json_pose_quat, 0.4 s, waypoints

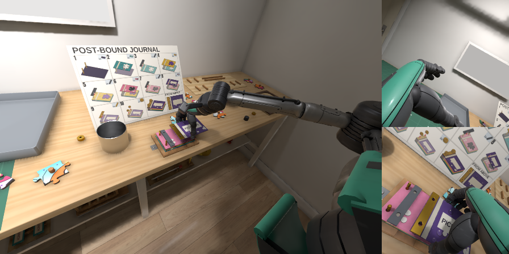R 520 -344 53, -1 1 -100, 100 -3 -1, 86, tips 15 -3 124, 21 97 125, 4 98 125, -12 98 122, -28 93 108. L 364 393 286, 69 -71 -14, -69 -60 -41, 96, tips 15 12 123, 21 -106 124, 4 -106 125, -13 -107 122, -28 -104 102. Base. Head -37 29. Camera 181 -54 440, 56 -52 -64, -58 -80 15
{"right": {"position": [0.520, -0.344, 0.053], "rotation": [0.006, -0.718, -0.696, 0.001], "gripper": 0.086, "thumb": [0.015, -0.003, 0.124], "index": [0.021, 0.097, 0.125], "middle": [0.004, 0.098, 0.125], "ring": [-0.012, 0.098, 0.122], "little": [-0.028, 0.093, 0.108]}, "left": {"position": [0.364, 0.393, 0.286], "rotation": [0.119, 0.619, -0.433, 0.644], "gripper": 0.096, "thumb": [0.015, 0.012, 0.123], "index": [0.021, -0.106, 0.124], "middle": [0.004, -0.106, 0.125], "ring": [-0.013, -0.107, 0.122], "little": [-0.028, -0.104, 0.102]}, "base": [0.000, 0.000, 0.000], "head": [-0.640, 0.508]}

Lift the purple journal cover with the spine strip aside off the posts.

{"right": {"position": [0.520, -0.344, 0.043], "gripper": 0.070, "thumb": [0.015, 0.009, 0.125], "index": [0.021, 0.090, 0.126], "middle": [0.004, 0.094, 0.125], "ring": [-0.012, 0.096, 0.122], "little": [-0.028, 0.094, 0.108]}}
